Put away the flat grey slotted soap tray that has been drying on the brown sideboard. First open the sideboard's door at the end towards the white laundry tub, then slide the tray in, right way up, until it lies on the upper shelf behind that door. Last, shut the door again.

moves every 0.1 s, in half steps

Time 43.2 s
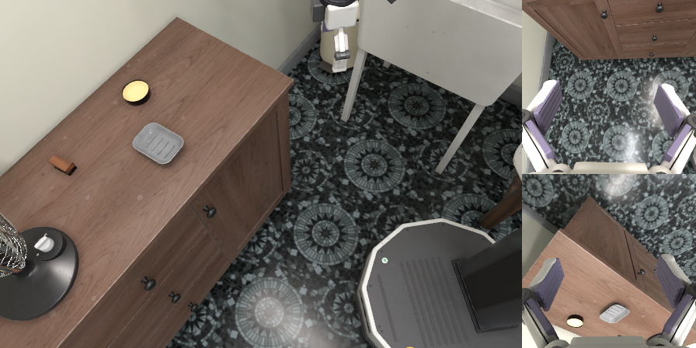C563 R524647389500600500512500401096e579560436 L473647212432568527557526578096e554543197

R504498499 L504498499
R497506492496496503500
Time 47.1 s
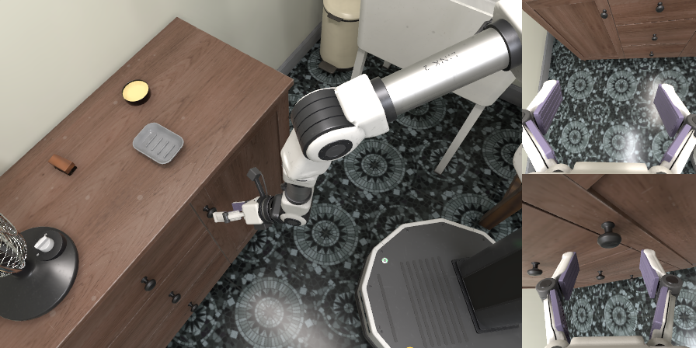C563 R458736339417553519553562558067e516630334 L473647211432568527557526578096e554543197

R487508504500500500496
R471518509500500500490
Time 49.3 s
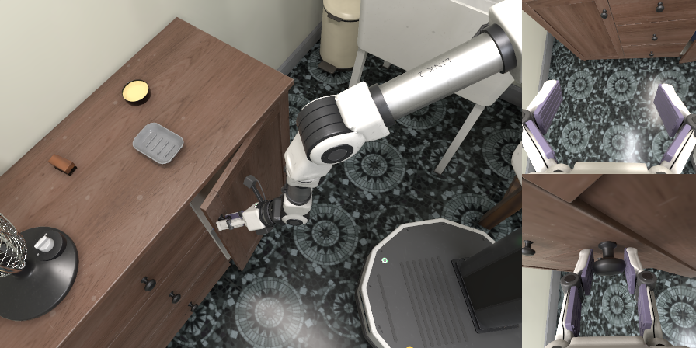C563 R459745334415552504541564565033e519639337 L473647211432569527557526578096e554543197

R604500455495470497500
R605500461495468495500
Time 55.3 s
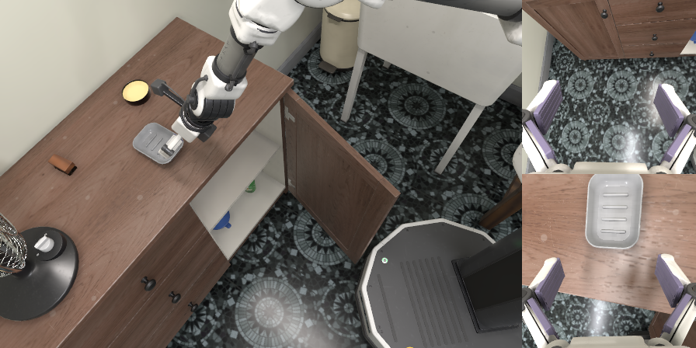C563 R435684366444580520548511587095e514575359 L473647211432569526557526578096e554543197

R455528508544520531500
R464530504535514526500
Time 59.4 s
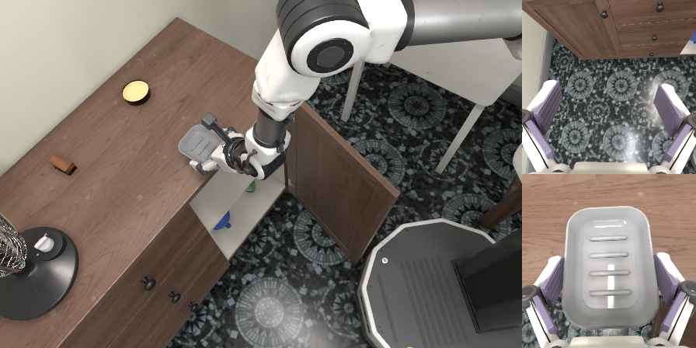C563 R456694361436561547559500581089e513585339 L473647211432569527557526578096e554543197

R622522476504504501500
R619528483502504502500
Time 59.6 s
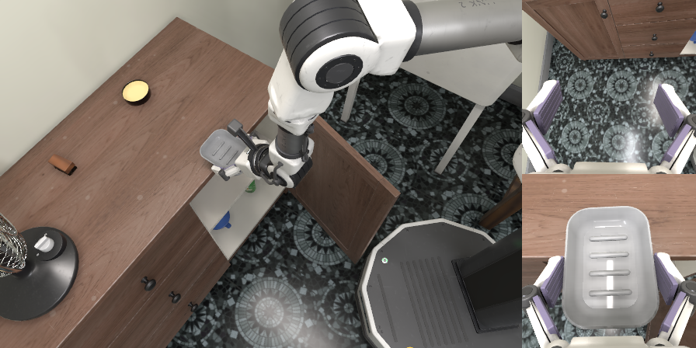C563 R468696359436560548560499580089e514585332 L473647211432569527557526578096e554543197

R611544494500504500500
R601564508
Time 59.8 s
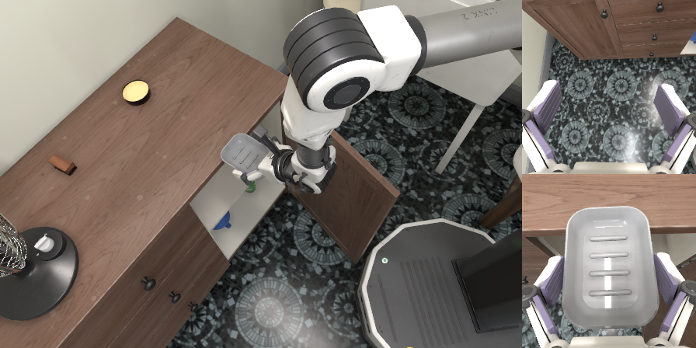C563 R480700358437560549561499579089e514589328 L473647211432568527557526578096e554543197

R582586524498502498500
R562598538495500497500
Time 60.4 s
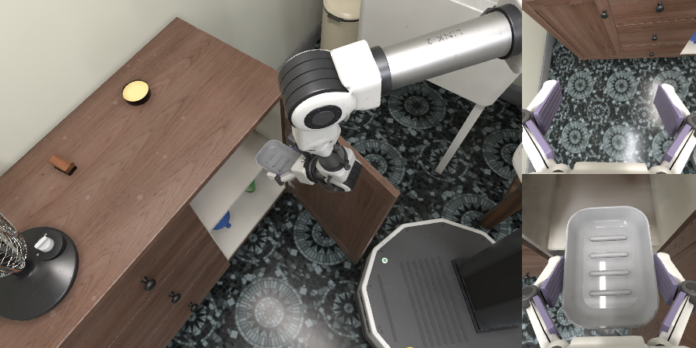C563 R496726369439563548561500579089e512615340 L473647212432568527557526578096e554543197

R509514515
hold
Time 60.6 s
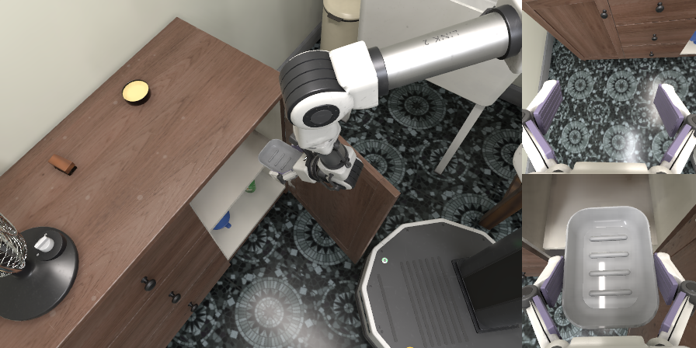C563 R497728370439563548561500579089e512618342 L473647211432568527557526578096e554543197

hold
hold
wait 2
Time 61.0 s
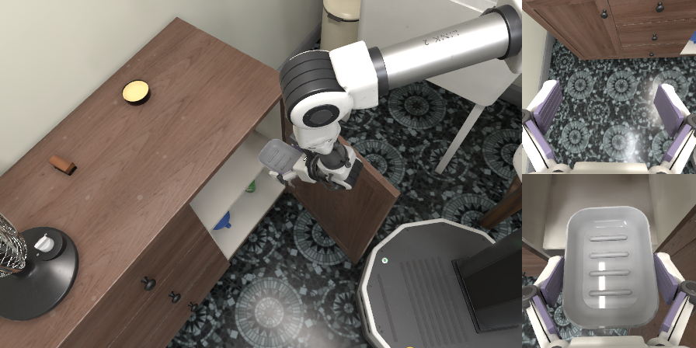C563 R497728370439563548561500579089e512618342 L473647211432568527557526578096e554543197

R502504500e500506500 L502504502e494510503
R502516500e500518500 L502516502e494522503
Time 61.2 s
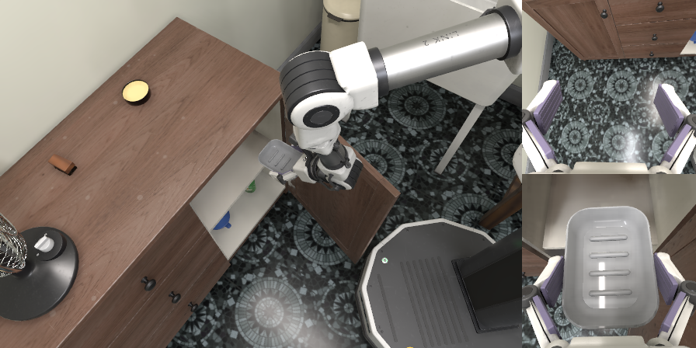C563 R497729370439563548561500579089e512618342 L473647211432568527557526578096e554543197

R502528502e500530500 L504530501e494536503
R502540502e500542500 L504540501e494546501
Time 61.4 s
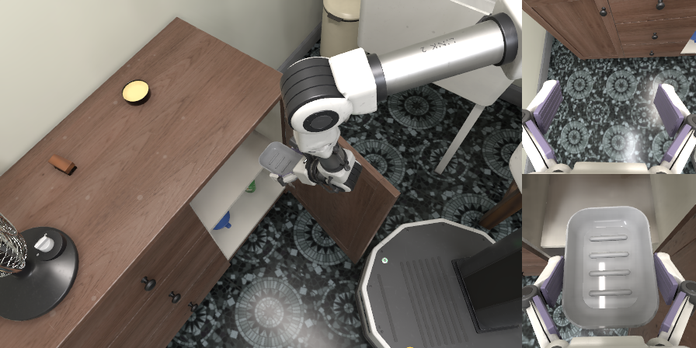C563 R497732370439563548561500579089e512621342 L473651211432569527557526578096e554547197

R502550500e500550502 L502550502e490552502
R502552500e502552500 L502552502e488554502
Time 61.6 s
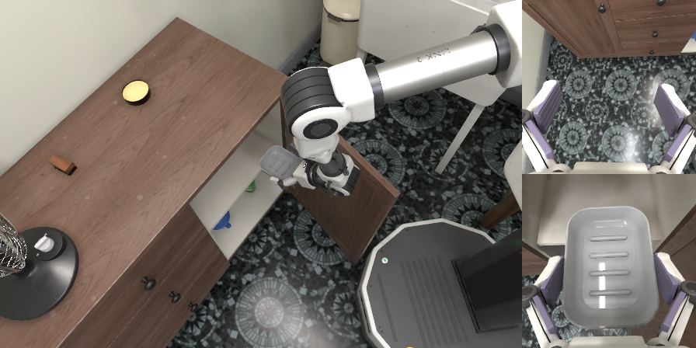C563 R497738370439563548561500579089e512627342 L473657212432569527557526578096e553552197

R502544500e500546500 L502546502e492550501
R502540502e500542500 L504540501e496546501
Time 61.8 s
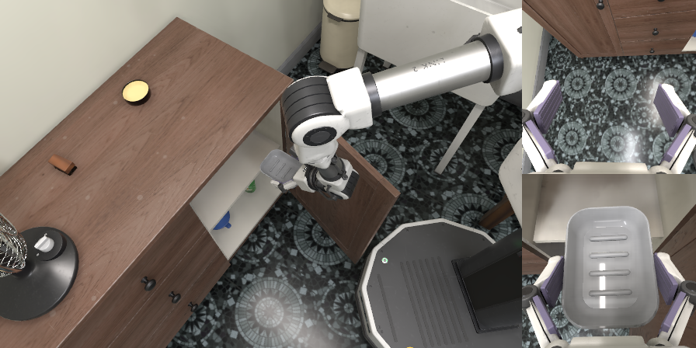C563 R497743370439563548561499579089e512632342 L473662212432569527557526578096e553557197

R502540502e500542500 L504538501e496546501
R502538502e500540500 L502536502e496544503
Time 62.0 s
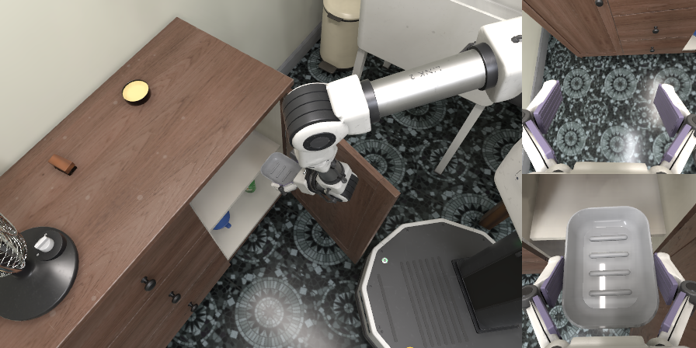C563 R497748370439563548561499579089e512636342 L473666212432568527557526578096e553561197

R500538500e500540500 L502540502e496546503
R500540500e500542500 L502542502e496548503
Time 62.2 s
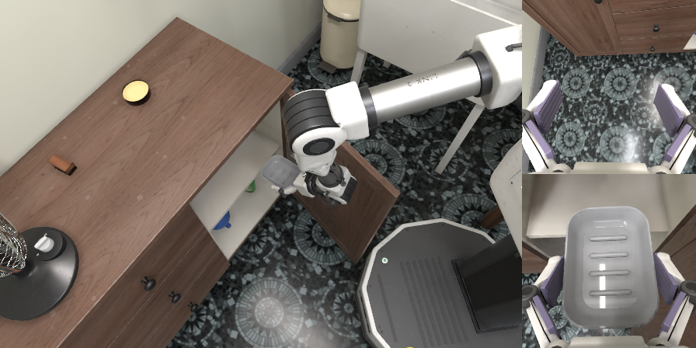C563 R497752370439563548561500579089e512640342 L473671212432568527557526578096e553565197

R502544500e500546500 L502546502e494550501
R502542500e500544500 L502542500e494548501
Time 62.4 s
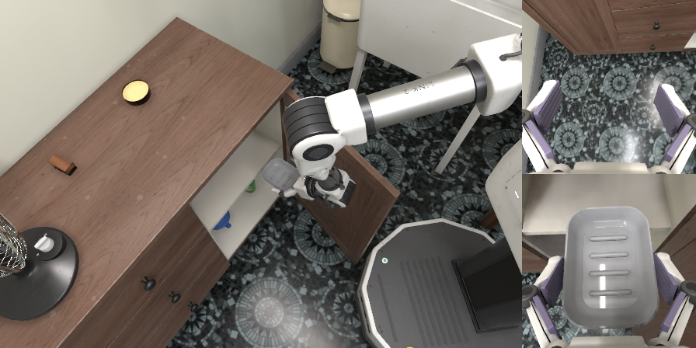C563 R497757370439563548561500579089e512645342 L473676212432569527557526578096e553570197

R502538500e500540500 L504538499e496546501
R502536500e500540500 L504536501e496544503
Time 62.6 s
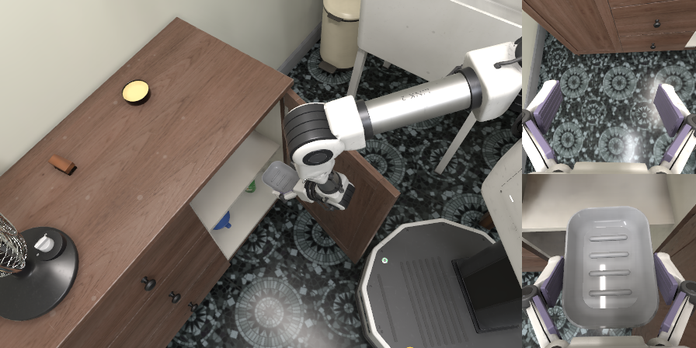C563 R497761370439563548561500579089e512649342 L473680211432568527557526578096e553575197

R502540502e500542500 L504540501e494546503
R502538502e500540500 L502540502e494546503
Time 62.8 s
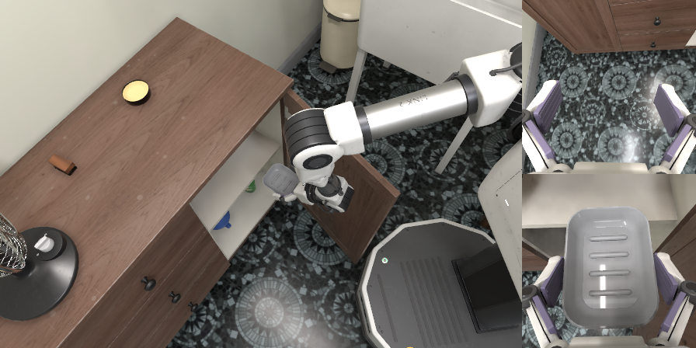C563 R497765370439563548561499579089e512654342 L473684211432568527557526578096e553579197

R500536500e498538500 L502536502e498544502
R500528500e498530500 L502526502e503538504
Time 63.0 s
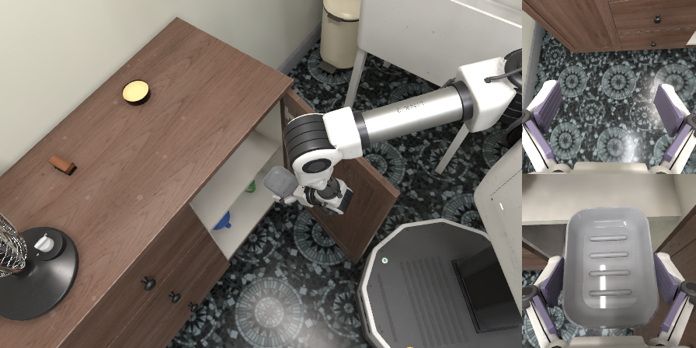C563 R497769370439563548561500579089e512658342 L473688212432568527557526578096e553583197

R502516502 L502516502e500526502
hold
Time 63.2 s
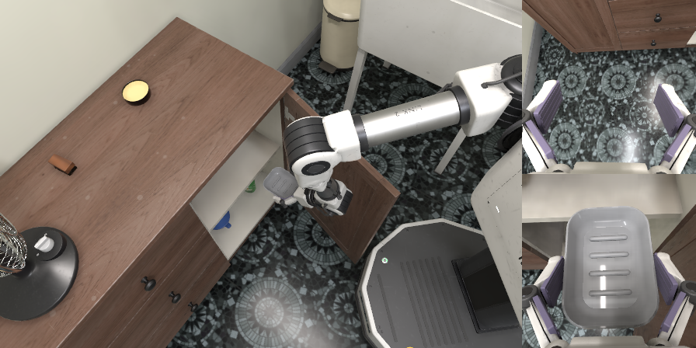C563 R497770370439563548561500579089e512660342 L473689212432568527557526578096e554586197

hold
R502500500
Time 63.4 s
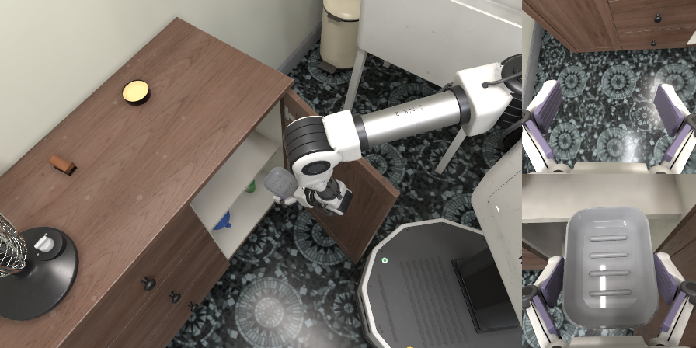C563 R497770370439563548561500579089e512660342 L473689212432568527557526578096e554586197

hold
hold
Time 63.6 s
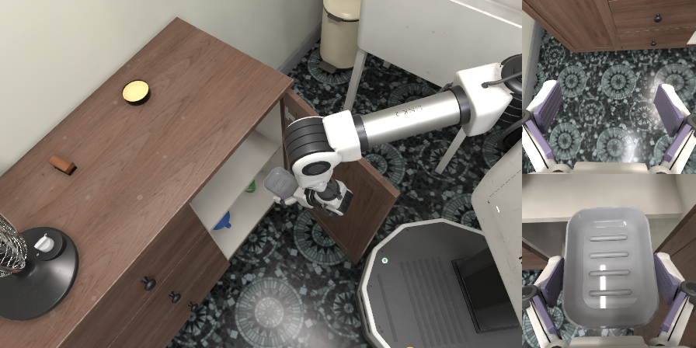C563 R497770370439563548561499579089e512660342 L473689212432568527557526578096e554586197

R490510510
R476526523
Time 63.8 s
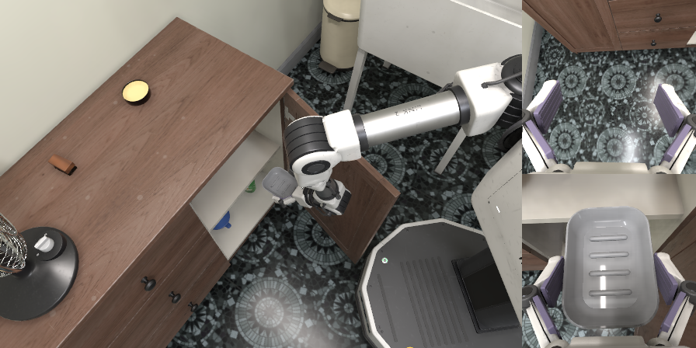C563 R495772372439563548562499579089e512661343 L473689211432568527557526578096e554586197

R462544537
R450554548498500500500
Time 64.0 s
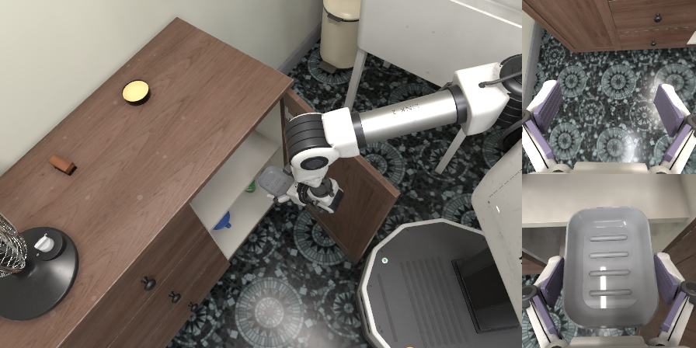C563 R491777376439563548562499579089e512664347 L473689212432568527557526578096e554586197

R439554556
R434548561498500500500
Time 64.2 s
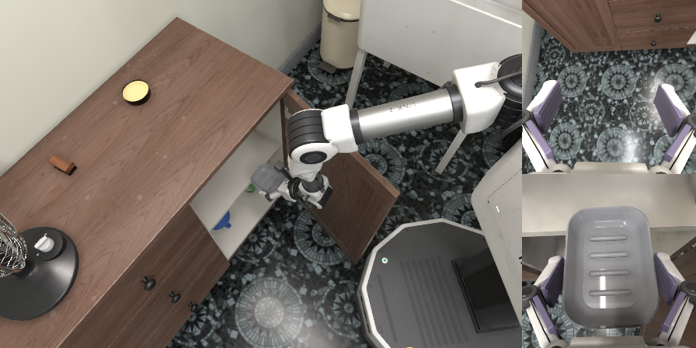C563 R484783382439563548562500579089e513670353 L473689212432568527557526578096e554586197

R430538565
R429528570
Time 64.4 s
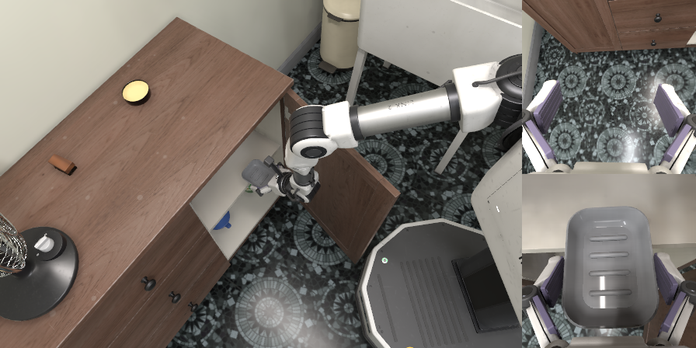C563 R476788389439563548562500578089e514674358 L473689212432568527557526578096e554586197

R429518570
R427512570
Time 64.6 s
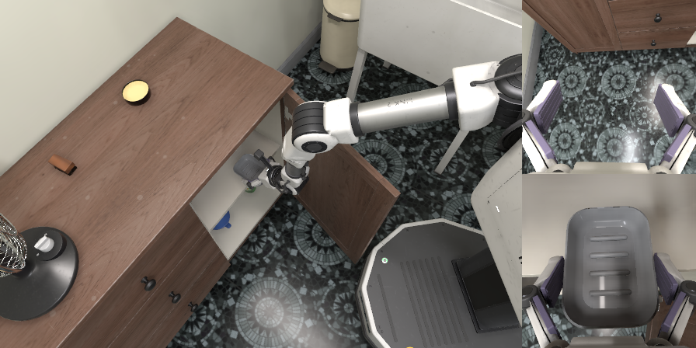C563 R468790396439563548562500578089e516677363 L473689212432568527557526578096e554586197

R429508568
R434508565
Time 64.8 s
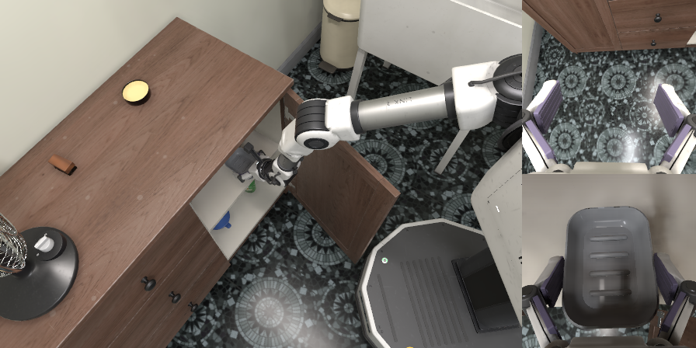C563 R461791403439563548562500578089e518681368 L473689212432568527557526578096e554586197

R452514547
R469522530
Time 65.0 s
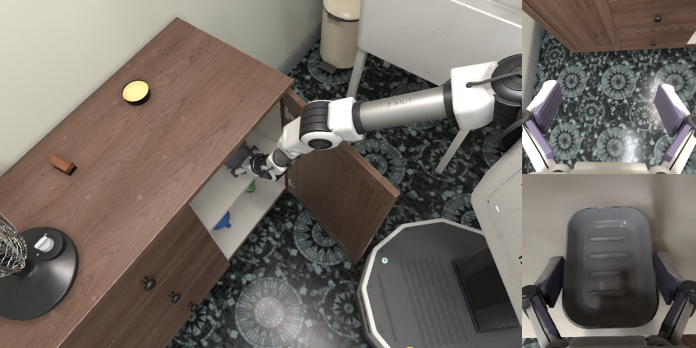C563 R456793408439563548562500578089e520686370 L473689212432569527557526578096e554586197

R488522512
R498516502
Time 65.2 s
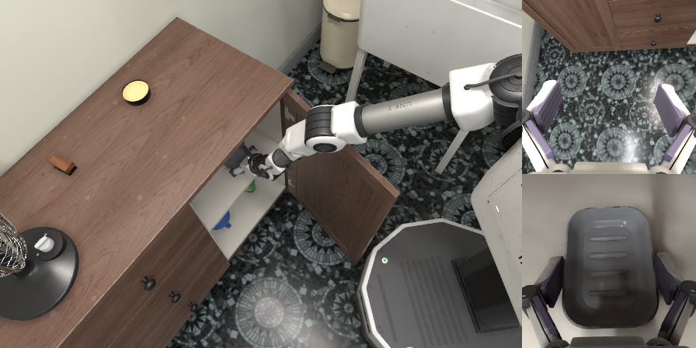C563 R455796409439563548562500579089e523692371 L473689212432569527557526578096e554586197

R504506497
hold
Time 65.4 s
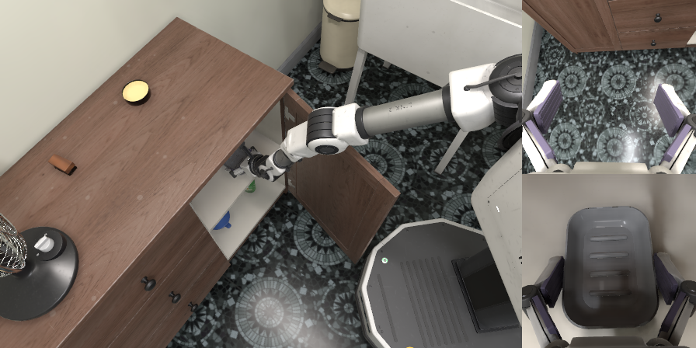C563 R455797409439563548562500579089e524693371 L473689212432568527557526578096e554586197

hold
hold
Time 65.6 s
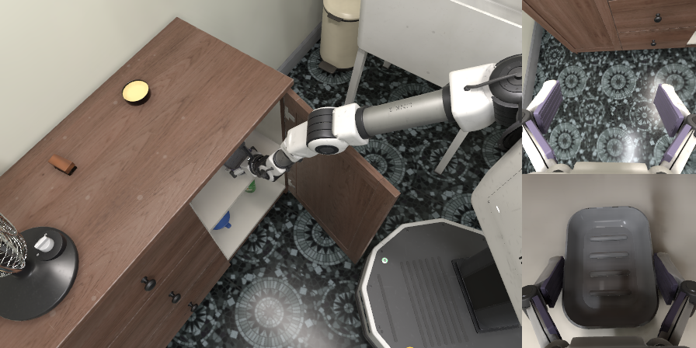C563 R455797409439563548562500579089e524693371 L473689212432568527557526578096e554586197

R502500500500500500510
hold
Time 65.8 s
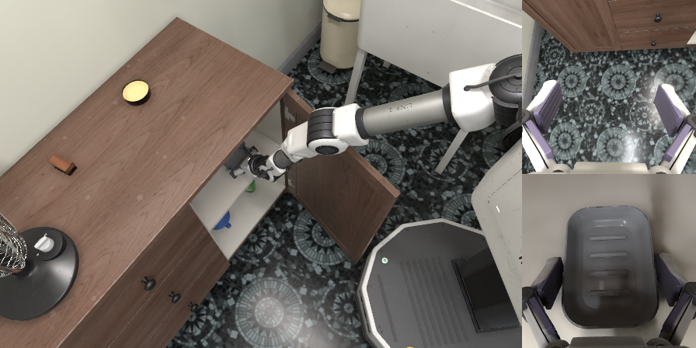C563 R455797409439563548562500579095e524694371 L473689212432568527557526578096e554586197

hold
hold
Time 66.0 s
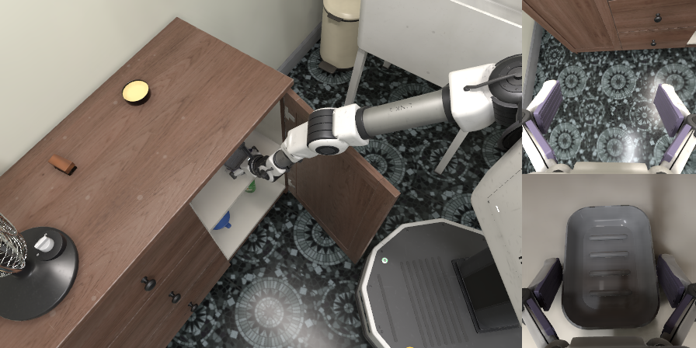C563 R455797409439563548562500579096e525694370 L473689212432569527557526578096e554586197

R508488497
R516474489
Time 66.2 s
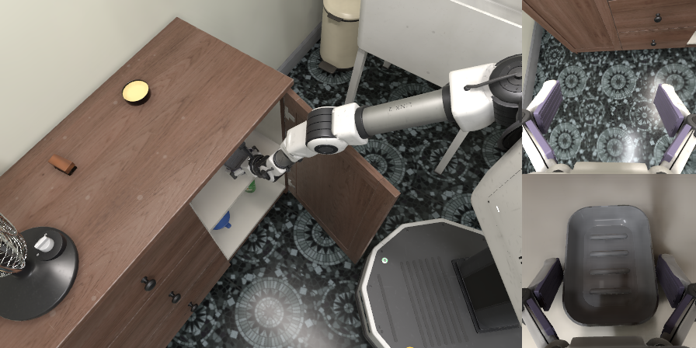C563 R455796408439563548562500579096e524693370 L473689212432569527557526578096e554586197

R529460479
R543450466
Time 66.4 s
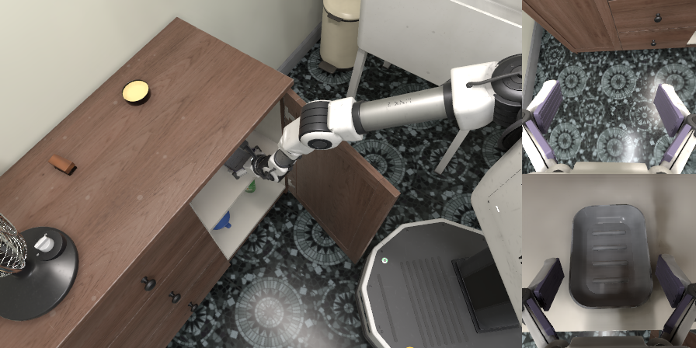C563 R459792406438563548561500579096e520686370 L473689212432569527557526578096e554586197

R556450451
R568454439
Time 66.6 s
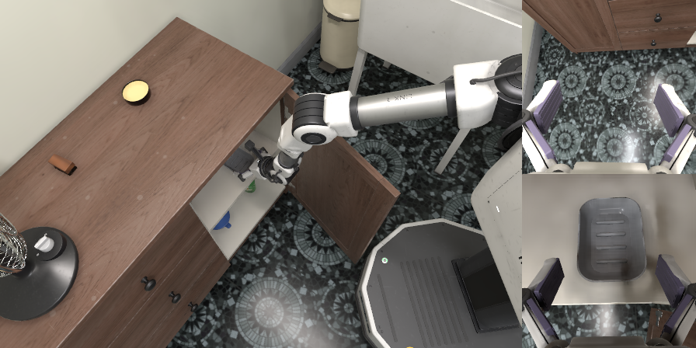C563 R465786400438563547561501579096e516677368 L473689212432569527557526578096e554586197

R573458430
R574460428
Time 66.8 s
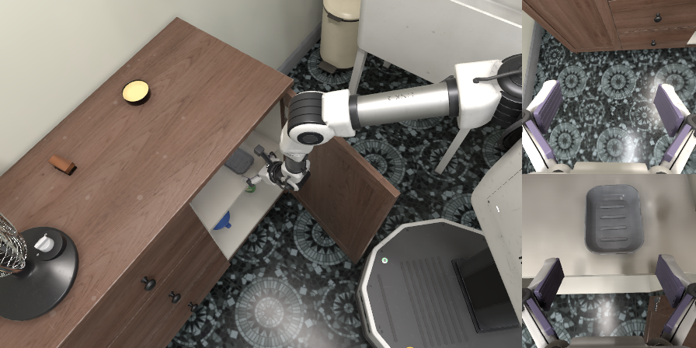C563 R473782392438563547561501579096e513671365 L473689212432569527557526578096e554586197

R576462427
R577464429
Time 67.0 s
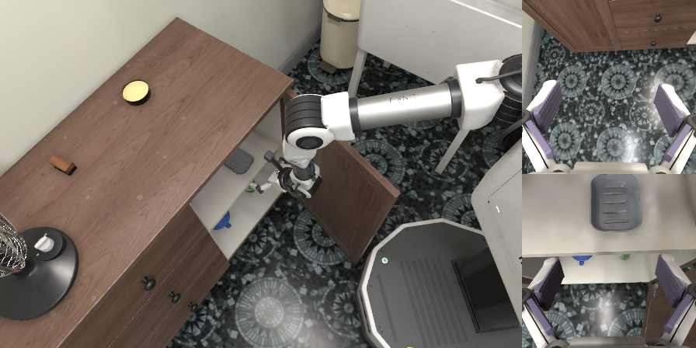C563 R481778385439563547561500579096e512666359 L473689212432569527557526578096e554586197

R577464429
R571464432
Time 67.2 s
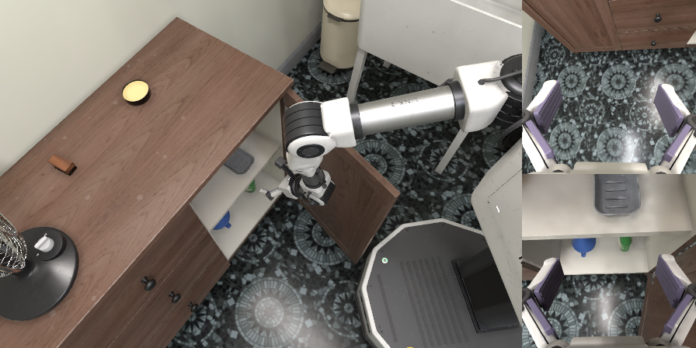C563 R488774378439563547561500579096e511663353 L473689212432569527557526578096e554586197

R561470444
R546478459
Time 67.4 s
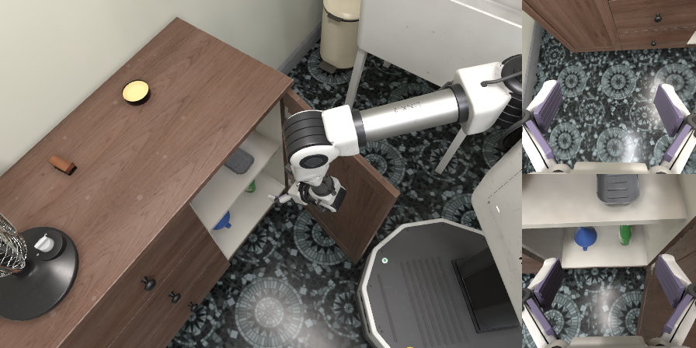C563 R494771372439563548561500579096e511661346 L473689212432568527557526578096e554586197

R528488477
R512494490
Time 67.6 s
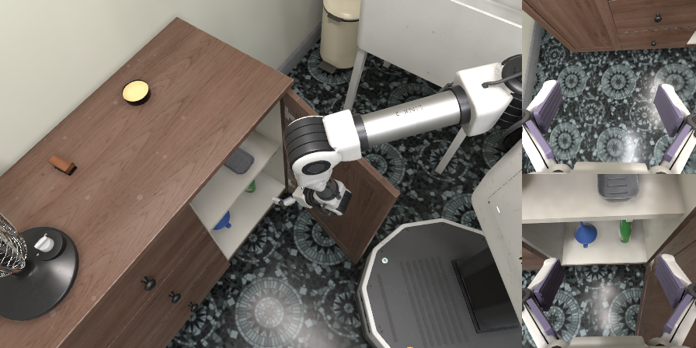C563 R496770370439563548562500579096e512660342 L473689212432568527557526578096e554586197

hold
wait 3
R500498498
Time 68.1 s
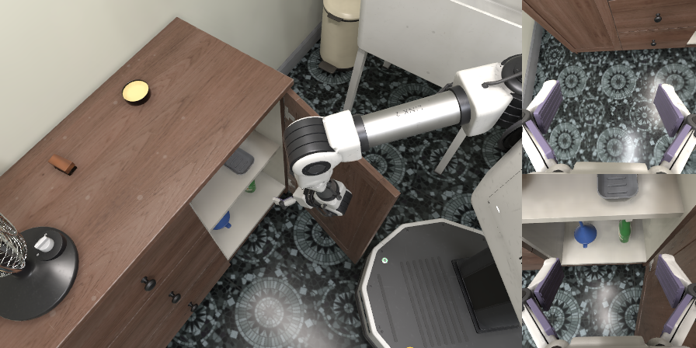C563 R496770370439563548562500579096e512660342 L473689212432568527557526578096e554586197

hold
hold
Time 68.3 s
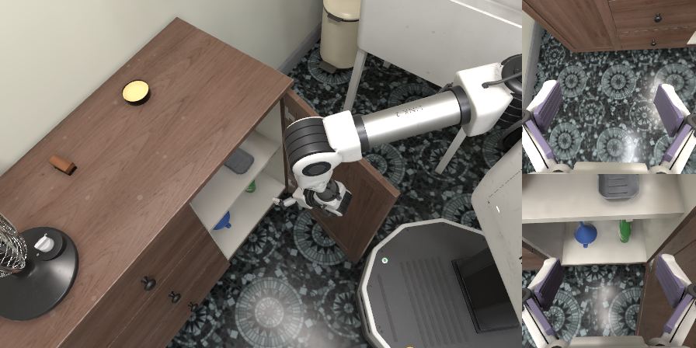C563 R496770370439563548562500579096e512660341 L473689212432568527557526578096e554586197

R502500500
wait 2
R494478503504502497500
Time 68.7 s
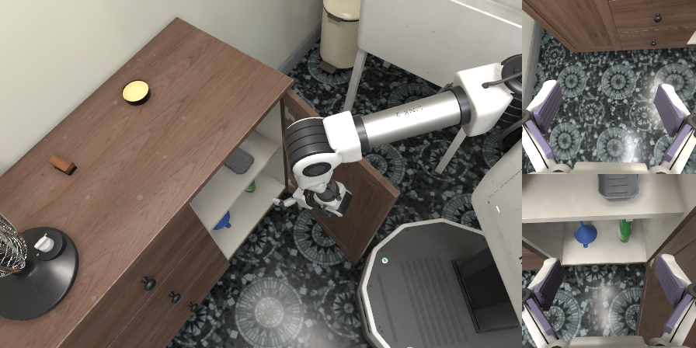C563 R496770370439563548562500579096e512660341 L473689212432568527557526578096e554586197

R489452504509504494500
R483422509517508491500
